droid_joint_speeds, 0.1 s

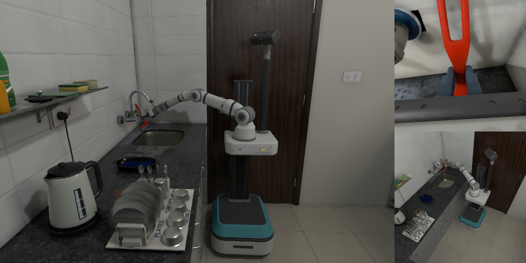R joints 121 69 46 75 25 -88, -329 -833 925, -5 -88 -47, -100 6 1, 18. Torso joints 468. Base. Camera 1716 -200 1419, -96 -7 -29, -7 100 -2

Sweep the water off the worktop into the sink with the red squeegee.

[0.04, -0.49, 0.74, 0.38, 0.02, -0.29, 0.92, -0.001, 0.000, 0.000, 0.00]
